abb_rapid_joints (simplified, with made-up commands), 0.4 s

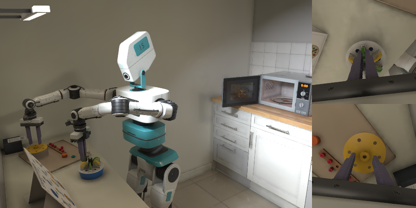R joints 102 50 -111 53 -76 84 -44, 560 -481 105, 0 0 -100, 71 -70 0, 49. L joints 107 -1 -109 81 -70 74 17, 434 -64 101, 0 0 -100, -86 -51 0, 8. Torso joints 388. Base. Camera 1006 1203 778, -64 -72 -27, -74 67 -3
T_ROB_R: MoveAbsJ [101.5,50.3,-111.4,53.2,-76.4,84.3,-44.4], v10, fine, tool0;
T_ROB_R: g_MoveTo 49.2;
T_ROB_L: MoveAbsJ [106.5,-1.3,-109.1,81.0,-69.9,74.1,17.1], v10, fine, tool0;
T_ROB_L: g_MoveTo 8.0;
Set_torso [388.3];
Set_base [0.0,0.0,0.0];

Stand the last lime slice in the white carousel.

T_ROB_L: MoveAbsJ [105.7,-1.4,-110.4,81.5,-70.5,72.5,17.5], v40, fine, tool0;
T_ROB_L: g_MoveTo 6.9;
Set_base [-0.1,0.0,0.0];
